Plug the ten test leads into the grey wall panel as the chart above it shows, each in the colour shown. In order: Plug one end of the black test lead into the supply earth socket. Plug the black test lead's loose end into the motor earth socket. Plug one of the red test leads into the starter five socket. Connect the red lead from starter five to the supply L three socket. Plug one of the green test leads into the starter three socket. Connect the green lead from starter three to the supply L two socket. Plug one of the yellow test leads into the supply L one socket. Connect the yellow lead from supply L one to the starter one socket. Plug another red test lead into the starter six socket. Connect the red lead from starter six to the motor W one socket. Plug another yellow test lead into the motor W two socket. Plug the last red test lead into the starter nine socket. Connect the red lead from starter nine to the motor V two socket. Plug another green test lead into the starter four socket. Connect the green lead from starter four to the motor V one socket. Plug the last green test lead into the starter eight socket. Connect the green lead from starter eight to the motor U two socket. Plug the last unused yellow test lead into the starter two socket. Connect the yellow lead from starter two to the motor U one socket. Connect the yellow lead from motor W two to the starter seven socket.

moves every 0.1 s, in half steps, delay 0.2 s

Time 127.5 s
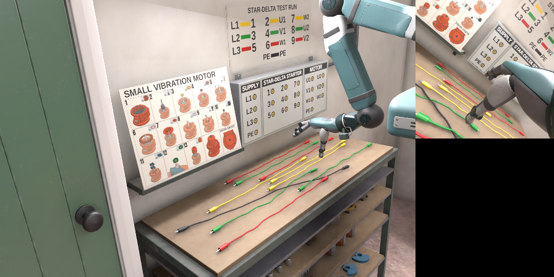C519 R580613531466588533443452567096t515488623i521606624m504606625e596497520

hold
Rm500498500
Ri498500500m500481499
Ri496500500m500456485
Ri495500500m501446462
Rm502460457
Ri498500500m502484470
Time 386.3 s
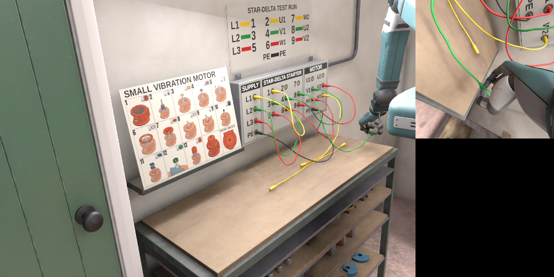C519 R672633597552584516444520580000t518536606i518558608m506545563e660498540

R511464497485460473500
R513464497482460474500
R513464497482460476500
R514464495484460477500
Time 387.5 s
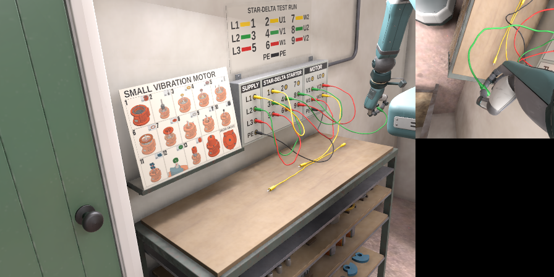C519 R676606601560564549428569498001t518536606i518558608m506545563e658478529

R450426567492462490500t500505498i501494496
R445430570494468492500t500506498i501493496
R442430573495472495500t500507497i502492495
R442434573495474495500t500509496i502490494
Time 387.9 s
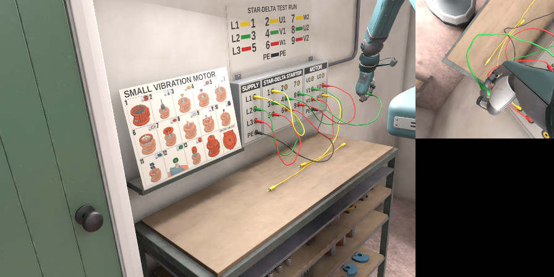C519 R666590614549563560437573474000t518536606i518557607m506545563e653476528

R441442573497476495500t500510495i502489493
R438450574499478498500t501511495i502488493
R441468573499482498500
R444486569499486498500t501512495
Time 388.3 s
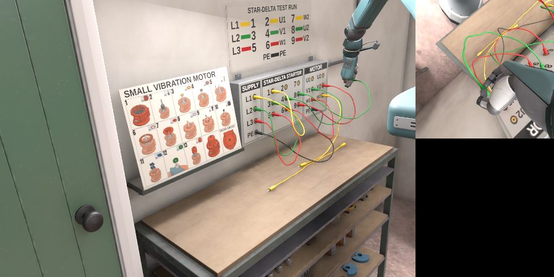C519 R653578630540563566446574461000t517536606i518557607m506545563e647481531

R451500557500490500500i503488492
R463504544502494501500
R474504528502496501500t501510495i503489493
R483502518t500506497i502492495
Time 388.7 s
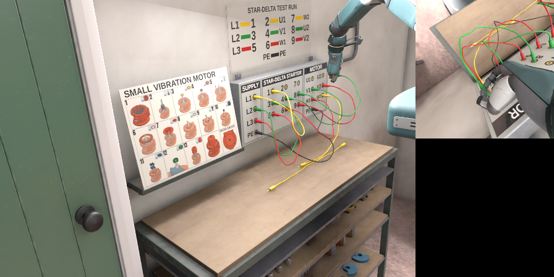C519 R642576643535564568449574457000t518536606i518557608m506545563e643492538

R491502510t500504498i500494496
hold
Rt501504499
hold
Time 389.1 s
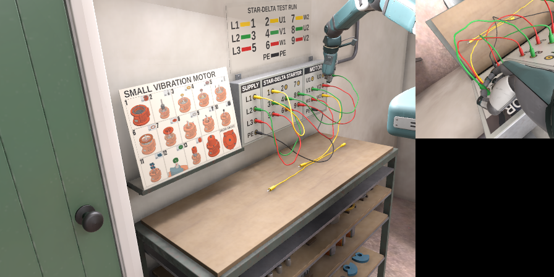C519 R640577645534564569450575456000t517536606i519557608m506545563e642496539

R500498500
R496498505
R490496514
R488498515499502502500
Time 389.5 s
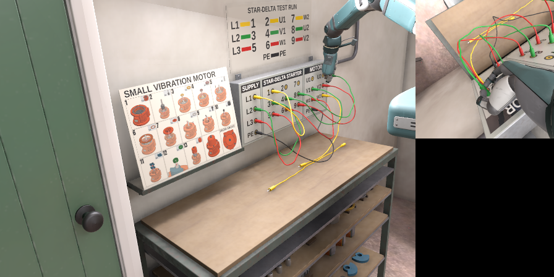C519 R640577646534564569450575457001t518535606i518557608m506545563e642496540

R490504512
R494506507500500500500
R497506503
R496502505
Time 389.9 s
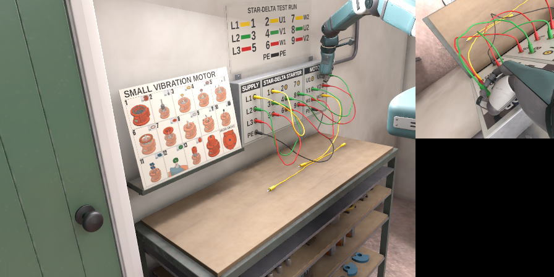C519 R638577648535564569449574457001t518535607i519557607m506545563e641500541

R494500507t499506497
R495498505504496499500t499505498
R495496503511490499500t499506497i501493496
R496496499513490499500t499505498i501494497
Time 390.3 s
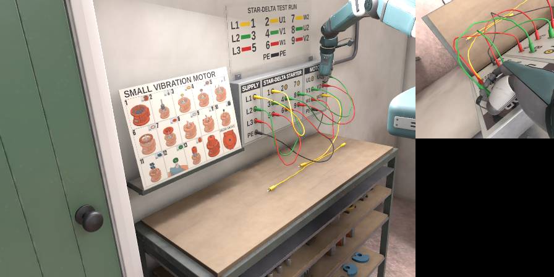C519 R637577649534563570449575457000t518535606i519557607m506545563e641501541

hold
Rt500505498
R499502502500500500500
hold
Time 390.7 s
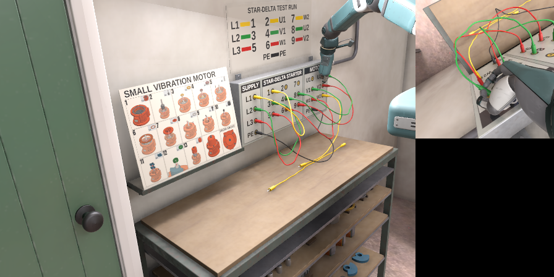C519 R636577649531559575452577459000t518536606i518557607m506545563e641496540

R501500498
R504500495
R506500493
R508500492500502500500
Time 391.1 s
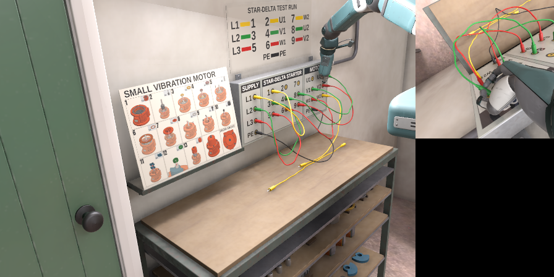C519 R636577649531559575452578459000t518536606i518557607m506545563e641496540

R508498492
hold
hold
hold
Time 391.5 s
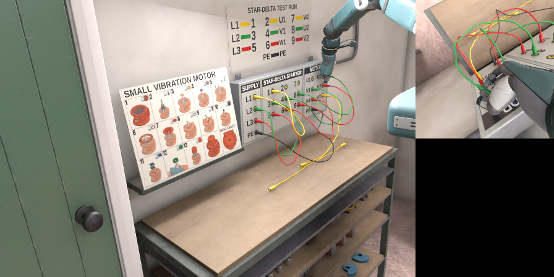C519 R638577647532559575451578460000t518536606i518557608m506545563e641494539

R515492481498502499500
R532486461500506500500
R543490443503520505500
R545504436503534511500t500506497i501493496
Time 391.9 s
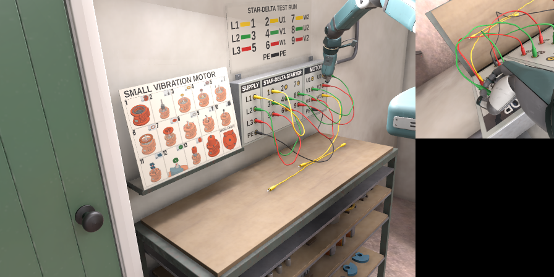C519 R641575644533559574451577460000t518536606i518557608m506545563e643489536

R536518444504542516500t500508496i502492495
R527528454506544516500t500509495i502491494
R524532459507544519500t500510495i502490493
R522532458507544519500t501511494i502488492
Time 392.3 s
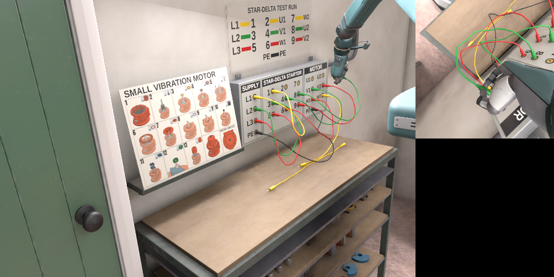C519 R649578632546560565435573479000t518536606i519557607m506545563e646480530

R521530460505544520500t501512494
R521530460505544520500
R523530461507544521500
R523530461509544521500
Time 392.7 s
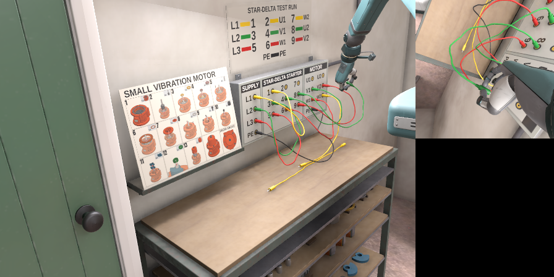C519 R654585623557565551423563506000t517536606i522557608m506545563e648477528

R523530461509544521500
R523528461507542521500
R523528461507542521500
R523528461509542521500
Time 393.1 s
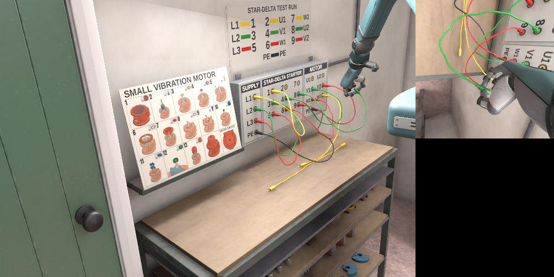C519 R659592614560571536421550535000t517536606i522557608m506545563e650475527

R525530463508542523500
R525530463508542523500
R523534463508542523500t503510495i499490494
R522538465510542524500t503509495i498491494
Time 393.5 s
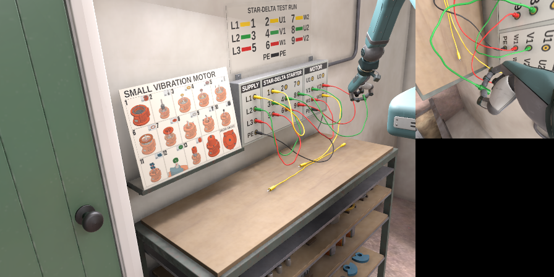C519 R664598605557579522429534562000t517536606i522557607m506545563e653474526

R519546468510542524500t502508496i497492495
R516554471510540524500t502506497i497493496
R513570477510540524500t502507496i501492495
R507584483510538525500t501505498i501495497
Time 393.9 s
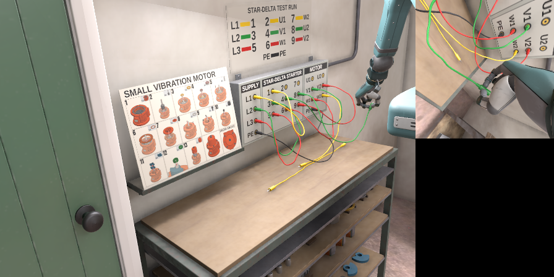C519 R668608598548587512447518583000t518536606i518557608m506545563e657478529

R497598495510532524500i501494496
R488606505509524519500i501495497
R485604510506518514500i501494496
R485596510505514512500t501507497
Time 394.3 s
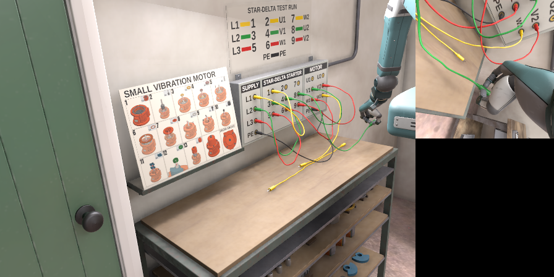C519 R667628596535593508466504594000t519536607i519557608m506545563e659493538

R490578506504508507500t501509496i502492495
R496558501t501510495i502491494
R498538501502500501500t501509496i502492495
R498528499t500505498i500495497
